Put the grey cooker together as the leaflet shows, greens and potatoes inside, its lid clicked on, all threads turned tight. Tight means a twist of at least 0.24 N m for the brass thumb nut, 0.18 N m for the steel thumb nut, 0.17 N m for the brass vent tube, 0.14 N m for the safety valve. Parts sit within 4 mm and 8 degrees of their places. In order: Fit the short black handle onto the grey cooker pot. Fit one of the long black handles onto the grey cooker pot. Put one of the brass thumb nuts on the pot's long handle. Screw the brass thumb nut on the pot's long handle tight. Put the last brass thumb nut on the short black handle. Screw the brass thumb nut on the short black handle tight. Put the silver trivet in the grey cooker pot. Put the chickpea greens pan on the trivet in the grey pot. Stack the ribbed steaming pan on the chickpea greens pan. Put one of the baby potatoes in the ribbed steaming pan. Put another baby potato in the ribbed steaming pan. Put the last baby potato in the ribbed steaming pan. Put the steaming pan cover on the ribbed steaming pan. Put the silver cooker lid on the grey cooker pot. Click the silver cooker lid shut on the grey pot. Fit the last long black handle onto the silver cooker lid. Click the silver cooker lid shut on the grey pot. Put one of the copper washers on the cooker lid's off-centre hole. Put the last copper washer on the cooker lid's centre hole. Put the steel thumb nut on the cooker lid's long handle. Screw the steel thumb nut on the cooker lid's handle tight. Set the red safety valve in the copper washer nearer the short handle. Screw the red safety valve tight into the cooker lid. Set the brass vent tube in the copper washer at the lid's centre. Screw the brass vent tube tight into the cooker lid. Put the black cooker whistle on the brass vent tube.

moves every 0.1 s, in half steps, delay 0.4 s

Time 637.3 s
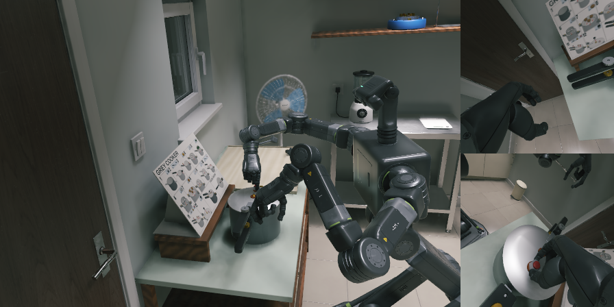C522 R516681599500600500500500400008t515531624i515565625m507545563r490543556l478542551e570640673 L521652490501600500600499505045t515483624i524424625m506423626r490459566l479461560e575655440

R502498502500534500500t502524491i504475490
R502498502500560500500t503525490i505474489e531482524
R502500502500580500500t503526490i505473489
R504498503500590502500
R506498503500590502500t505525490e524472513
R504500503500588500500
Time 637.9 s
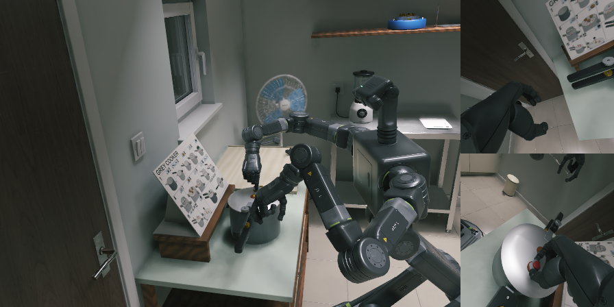C522 R516681599500600500485500401008t515532624i515564625m507545563r490543556l478542551e572639675 L521652490501600500600499505045t515483624i524424625m506423626r490459566l479461560e575655440

R501500504500588500500e497468492
R503500505502588500500
R503500505502588500500
R503500505502598500500e452470453
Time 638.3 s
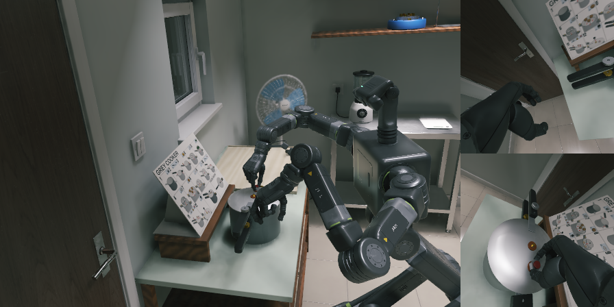C522 R516681599500600500430500428007t514533623i516565625m507545563r490543556l478542551e579634680 L521652490501600500600499505045t515483624i524424625m506423626r490459566l479461560e575655440

R505500505502608500500
R506500503502616498500
R506500503502620498500e426478405
R506500503502598500500
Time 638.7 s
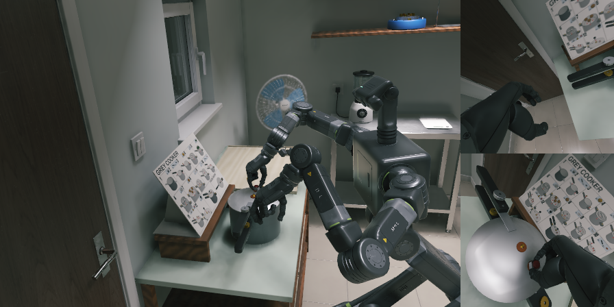C522 R516682599500600500402500482007t516533624i516565625m507545563r490543556l478542551e576629676 L521652490501600500600499505045t515483624i524424625m506423626r490459566l479461560e575655440

R508498503502568500500e464490441
R507498505502548498500e480478455
R505500505502542498500e486470458
R506500503502542498500e490464458
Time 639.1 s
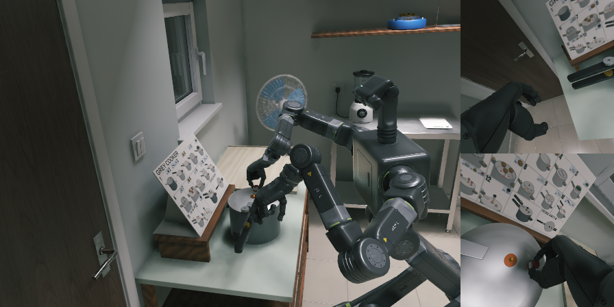C522 R516681598500600499419500558007t517533624i516565625m507545563r490543556l478542551e563624661 L521652490501600500600499505045t515483624i524424625m506423626r490459566l479461560e575655440

R508500503500542498500e492466458
R506500503500564498500t499525490e492450438
R506500503500592498500t499522491i504475490e489448418
R506498503500582498500t499511497i501489497e491464432
